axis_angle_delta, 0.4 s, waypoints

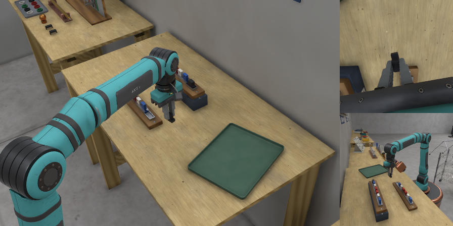R 716 113 959, 0 -1 -100, -99 12 0, 15. Base. Camera -1 -618 1827, 54 54 -64, 66 -75 -8

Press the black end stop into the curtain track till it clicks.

position: -0.5 9.1 -0.6; rotation: 0.07 -0.05 -1.00 8.3; gripper: 0.0
base: 0.0 0.1 0.0
